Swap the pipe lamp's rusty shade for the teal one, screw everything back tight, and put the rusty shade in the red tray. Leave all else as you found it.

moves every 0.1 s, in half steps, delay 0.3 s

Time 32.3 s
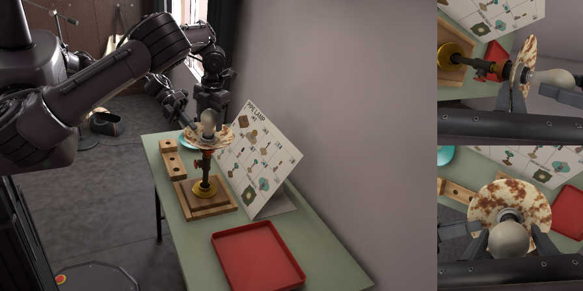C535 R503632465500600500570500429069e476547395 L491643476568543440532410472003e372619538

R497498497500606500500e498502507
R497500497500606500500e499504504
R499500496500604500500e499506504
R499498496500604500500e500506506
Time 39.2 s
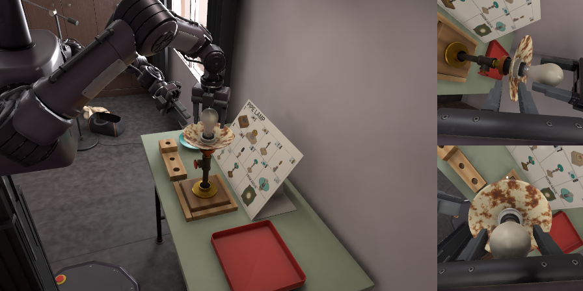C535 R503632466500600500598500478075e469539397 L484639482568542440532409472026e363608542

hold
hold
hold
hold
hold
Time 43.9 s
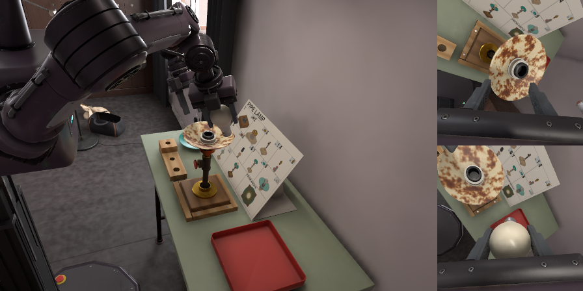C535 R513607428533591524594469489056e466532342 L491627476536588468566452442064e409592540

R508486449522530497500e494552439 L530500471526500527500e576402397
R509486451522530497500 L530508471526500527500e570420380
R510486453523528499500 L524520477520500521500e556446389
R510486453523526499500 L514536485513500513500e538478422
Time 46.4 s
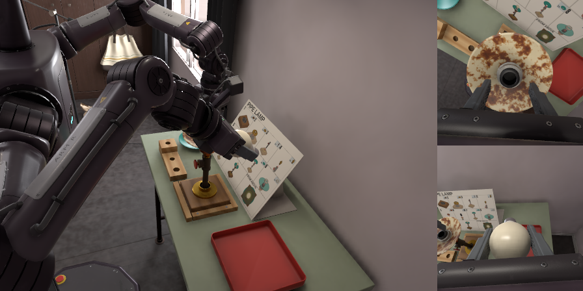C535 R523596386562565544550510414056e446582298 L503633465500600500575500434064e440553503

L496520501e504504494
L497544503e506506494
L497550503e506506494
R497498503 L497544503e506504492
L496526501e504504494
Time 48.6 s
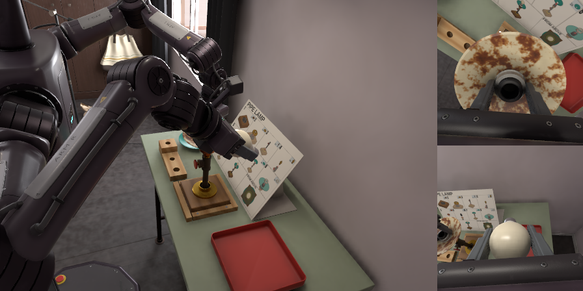C535 R523596386562565544550510414056e446582298 L503644466500600500580500440051e441555503

L496498501502420499500e504500492
L496498501500408500500e503500495
L496498501500406500500e502498493
L496498501500406500500
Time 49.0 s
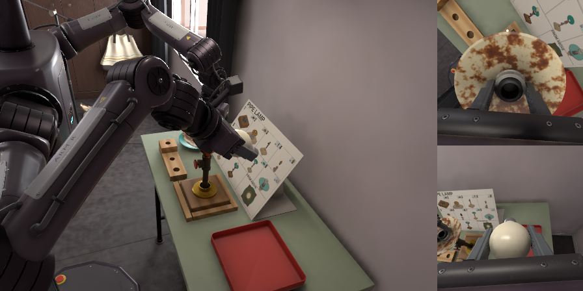C535 R523596386562565544550510414056e446582298 L503644466500600500596500471051e441555503

L496498501500408500500e503502495
L496498501500406500500e503500495
L496498501500406500500e504500494
L496498501500406500500e503500495
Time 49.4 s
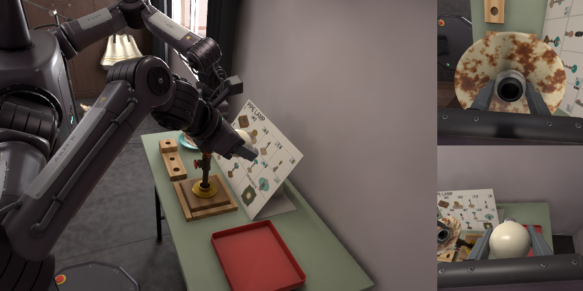C535 R523596386562565544550510414056e446582298 L503644466500600500591500541051e441555503

L496498501500408500500e502500493
L496498501500408500500
L496498501500406500500e504502494
L496498501500406500500
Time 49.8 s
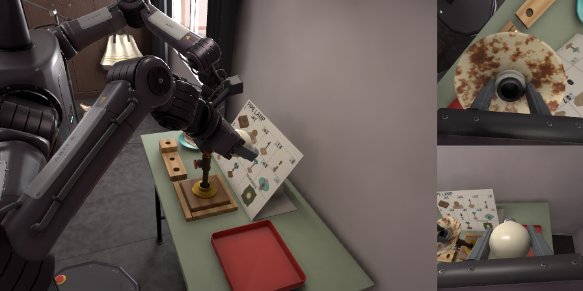C535 R523596386562565544550510414056e446582298 L503644466500600500541500591051e440554503

L496498501500412500513
L496498501500446500500e506510498
L496498501500482500500
hold
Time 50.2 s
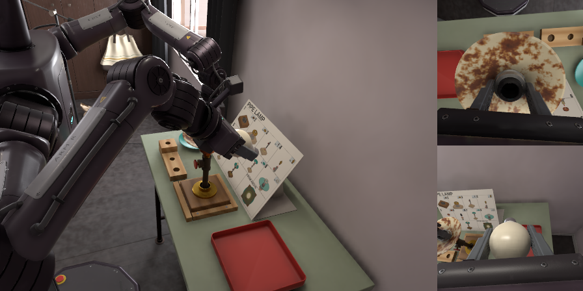C535 R523596386562565544550510414056e446582298 L503644466500600500471500596051e441555504

hold
hold
hold
hold
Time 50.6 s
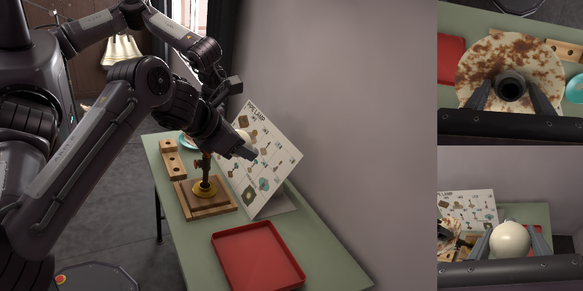C535 R523596386562565544550510414056e446582298 L503644466500600500456500590064e441556504

L496500501500546500500
L496500501500592500500
L498498501499604498500e496476482
L496498501499604498500
L496498501500606500500
L496498501500606500500e499476477
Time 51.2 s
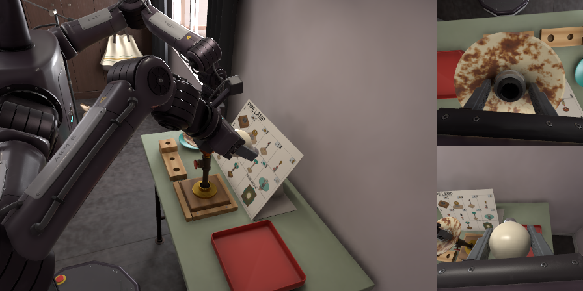C535 R523596386562565544550510414056e446582298 L503644466500600500499500600064e440553502

L499498503500604500500
L496498501500604500500
L496500501500604500500
L496498501499604498500e501496491
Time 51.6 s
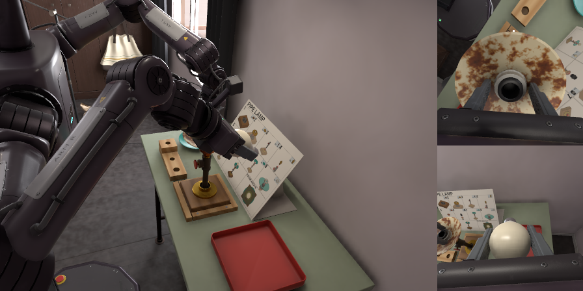C535 R523596386562565544550510414056e446582298 L503644466500600500565500576064e439549500

L496498501497606499500e502504499
L497498503500606500500e503504497
L499498503500604500500e504502492
L498500501500604500500e504500492
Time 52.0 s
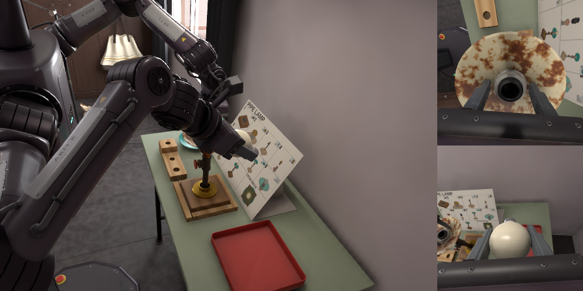C535 R523596386562565544550511414056e446582298 L503644466500600500600500505064e438545497

L496498501499606498500e503500495
L496498501499606498500e503504497
L496498501500604500500e505506496
L496498501500604500500e504502494
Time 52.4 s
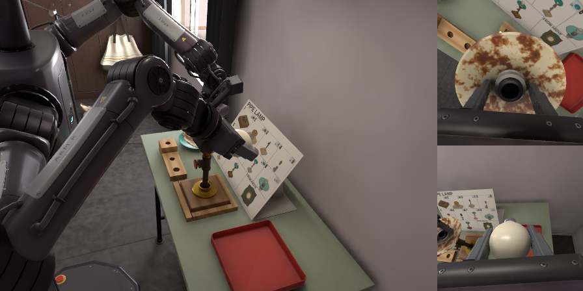C535 R523596386562565544550510414056e446582298 L503644466499600500572500431064e438545496

L498500501500606500500e503502495
L498500501500606500500e503504497
L496498501500604500500e504504499
L497498503498604501500e502502499
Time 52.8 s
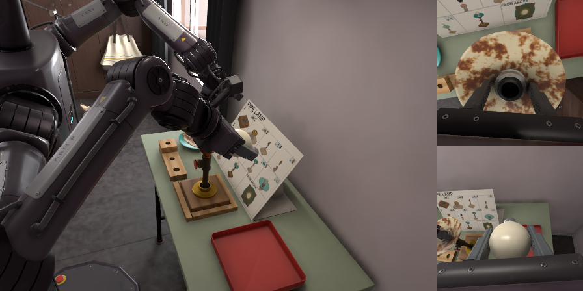C535 R523596386562565544550510414056e446582298 L503644466500600500500500400064e438545496

L496500501498606501500e503502497
L498498501499606498500e503504497
L498498501499606498500e503504497
L496498501500604500500e502500493
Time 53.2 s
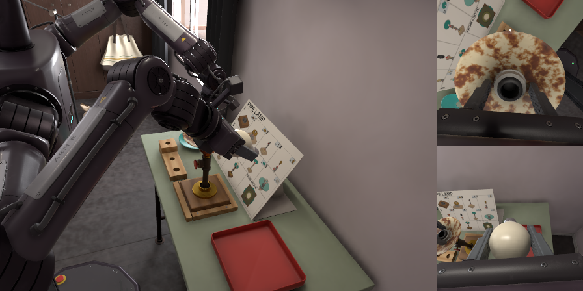C535 R523596386562565544550510414056e446582298 L503644466499600500427500432064e438545497

L496498501500604500500
L496498501500606500481
L496500501500606500500
L496498501500598500500
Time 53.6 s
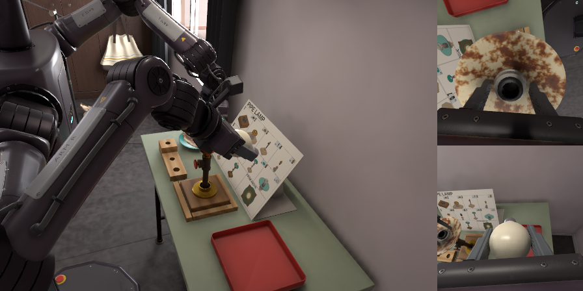C535 R523596386562565544550510414056e446582298 L503644466500600500400500506064e438544496

L496498501500558500500
L496498501500518500500
hold
hold
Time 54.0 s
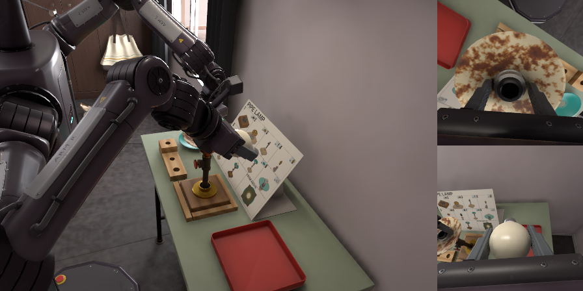C535 R523596386562565544550510414056e446582298 L503644466500600500435500576055e436539491

L496500501500500500494
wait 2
L496500501500454500500
L496498501500410500500
L497498503500396500500
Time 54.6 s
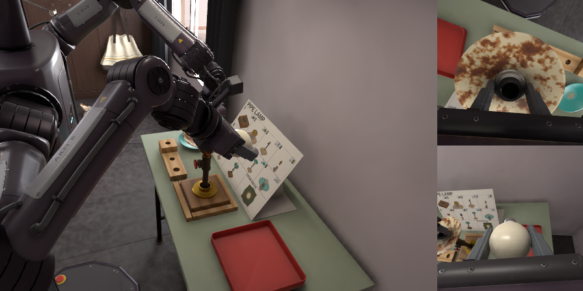C535 R523596386562565544550510414056e446582298 L503644466500600500441500581051e436539490

L496498501500394500500
L496498501500394500500
L496498501500396500500
L496498501500396500500
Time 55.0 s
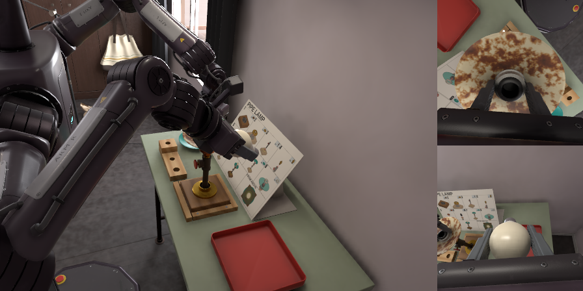C535 R523596386562565544550511414056e446582298 L503644466500600500408500539051e437542494

L496498501500394500500
L496498501500394500500
L496498501500396500500
L496498501500396500500
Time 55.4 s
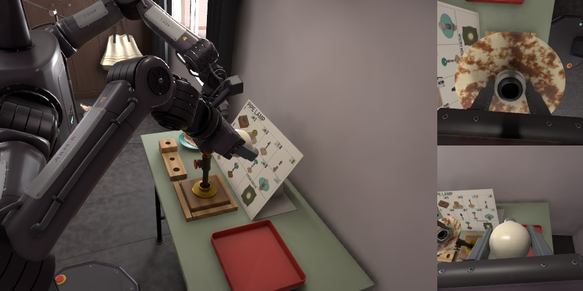C535 R523596386562565544550510414056e446582298 L503644466500600500413500451051e439550500

L496498501500394500500e504510501
L496498501500394500500e503500495
L496498501502396499500e504500492
L496498501500396500500e504500492
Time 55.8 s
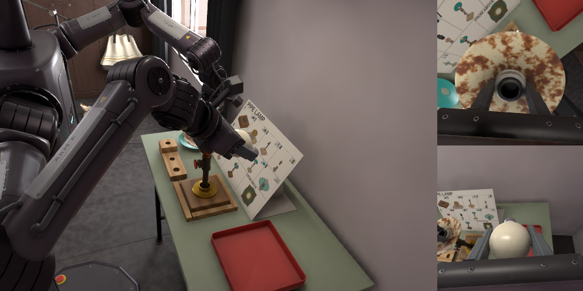C535 R523596386562565544550510414056e446582298 L503644466500600500467500406051e440554503

L496498501500394500500e504502494
L496498501500394500500e506502492
L496498501500396500500e504502494
L496498501500396500500e504500492
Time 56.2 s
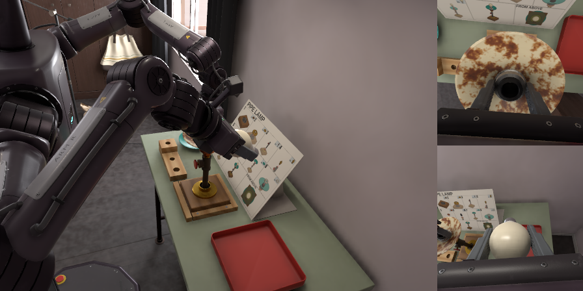C535 R523596386562565544550510414056e446582298 L503644466500600499545500411051e440554503

L496498501501394502500e504502492
L496498501501394502500e506506494
L496498501500394500500e504502494
L496498501500394500500e504502492
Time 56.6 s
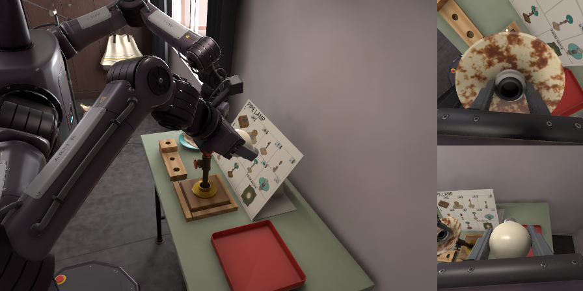C535 R523596386562565544550510414056e446582298 L503644466500600499596500472051e440554503

L496498501501396502500e504502492
L496498501501396502500e504500492
L496498501500394500500e504504494
L496498501500394500500e503502495
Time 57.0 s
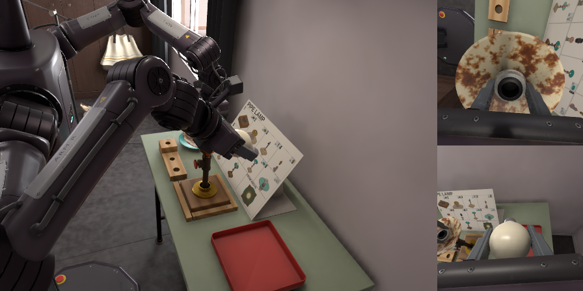C535 R523596386562565544550510414056e446582298 L503643466500600500586500551051e440554503

L496498501498396501500e505506496
L496498501500396500500
L496498501500402500514
L496500501498440501500
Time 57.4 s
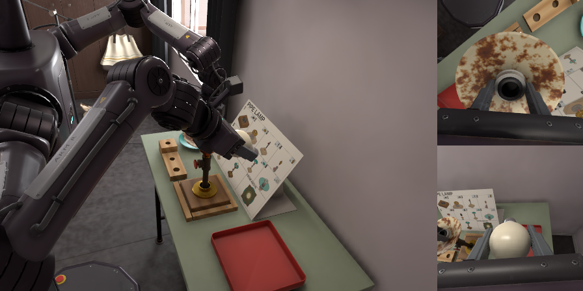C535 R523596386562565544550510414056e446582298 L503643466500600500522500598051e440554503

L496500501498480501500
L496500501500496500500
hold
hold
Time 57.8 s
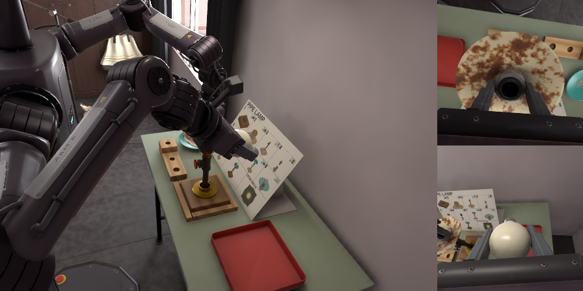C535 R523596386562565544550510414056e446582298 L503643466500600500458500591051e441558505

hold
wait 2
L496498501500546500500e499486490
L496498501500592500500
L496498501500604500500
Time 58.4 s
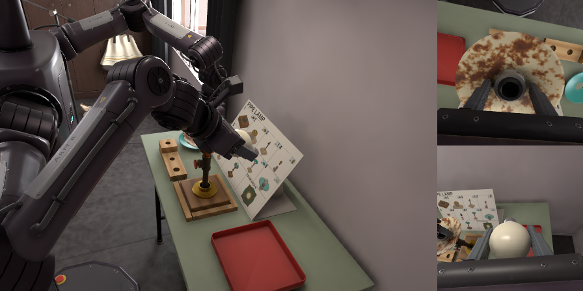C535 R523596386562565544550510414056e446582298 L503643466500600500456500590065e441558504

L496498501500604500500e495476485
L498498501497606499500
L496498501498606501500
L496498501500604500500e496474476
